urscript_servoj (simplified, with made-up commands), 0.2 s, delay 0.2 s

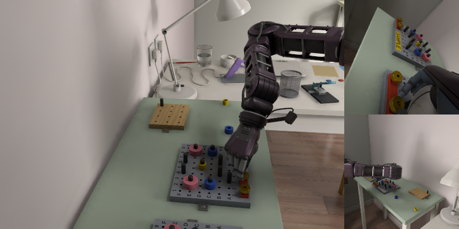R joints 86 38 -104 130 54 -48 39, 371 19 40, 0 0 -100, 42 91 0, 5, tips 5 28 103, 14 54 104, 5 38 53, -9 36 47, -18 35 43. Torso joints 587. Base. Camera 403 672 538, 18 -87 -47, -98 -19 -3
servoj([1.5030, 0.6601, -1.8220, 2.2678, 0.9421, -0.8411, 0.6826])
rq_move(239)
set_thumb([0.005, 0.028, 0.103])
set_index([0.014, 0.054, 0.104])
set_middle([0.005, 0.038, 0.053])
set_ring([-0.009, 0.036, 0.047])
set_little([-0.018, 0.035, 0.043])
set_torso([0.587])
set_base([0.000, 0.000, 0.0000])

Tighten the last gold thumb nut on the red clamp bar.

servoj([1.5025, 0.6584, -1.8149, 2.2783, 0.9309, -0.8632, 0.7117])
rq_move(255)
set_thumb([0.004, 0.028, 0.103])
set_index([0.014, 0.053, 0.104])
set_middle([0.005, 0.038, 0.052])
set_base([0.000, 0.000, 0.0001])
